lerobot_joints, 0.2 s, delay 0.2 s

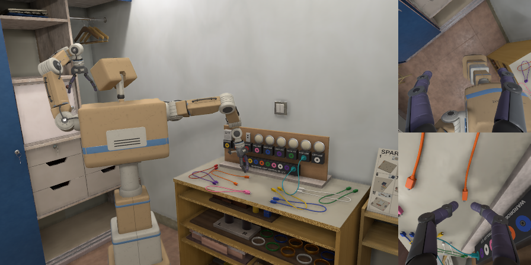R joints 65 113 -111 91 -51 -4 114, 1 -706 57, -17 -17 -97, 71 -70 0, 24, tips 0 -21 146, 0 20 146. L joints 161 13 -148 66 79 115 13, 333 197 588, 15 -1 -99, 0 -100 1, 126, tips 0 75 146, 0 -74 147. Torso joints 586. Base. Camera -1657 93 741, 93 -28 -23, -30 -95 -5
{"right_j1.pos": 65.1, "right_j2.pos": 113.2, "right_j3.pos": -110.9, "right_j4.pos": 90.7, "right_j5.pos": -51.2, "right_j6.pos": -3.8, "right_j7.pos": 113.8, "right_grip.pos": 19, "right_thumb_x.pos": 0.0, "right_thumb_y.pos": -20.6, "right_thumb_z.pos": 146.1, "right_index_x.pos": 0.0, "right_index_y.pos": 19.7, "right_index_z.pos": 146.2, "left_j1.pos": 161.4, "left_j2.pos": 12.7, "left_j3.pos": -147.5, "left_j4.pos": 66.2, "left_j5.pos": 79.0, "left_j6.pos": 114.7, "left_j7.pos": 13.0, "left_grip.pos": 100, "left_thumb_x.pos": 0.0, "left_thumb_y.pos": 74.6, "left_thumb_z.pos": 146.0, "left_index_x.pos": 0.0, "left_index_y.pos": -74.1, "left_index_z.pos": 146.5, "t1.pos": 585.9, "forward.pos": 0.0, "left.pos": 0.0, "turn_left.pos": 0.0}

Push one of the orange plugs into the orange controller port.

{"right_j1.pos": 65.3, "right_j2.pos": 112.8, "right_j3.pos": -111.8, "right_j4.pos": 90.4, "right_j5.pos": -50.4, "right_j6.pos": -3.9, "right_j7.pos": 114.0, "right_grip.pos": 19, "right_thumb_x.pos": 0.0, "right_thumb_y.pos": -20.1, "right_thumb_z.pos": 145.4, "right_index_x.pos": 0.0, "right_index_y.pos": 19.9, "right_index_z.pos": 146.1, "left_j1.pos": 161.4, "left_j2.pos": 12.7, "left_j3.pos": -147.5, "left_j4.pos": 66.1, "left_j5.pos": 79.0, "left_j6.pos": 114.7, "left_j7.pos": 13.0, "left_grip.pos": 100, "left_thumb_x.pos": 0.0, "left_thumb_y.pos": 74.6, "left_thumb_z.pos": 146.0, "left_index_x.pos": 0.0, "left_index_y.pos": -74.1, "left_index_z.pos": 146.5, "t1.pos": 585.9, "forward.pos": 0.0, "left.pos": 0.0, "turn_left.pos": 0.0}
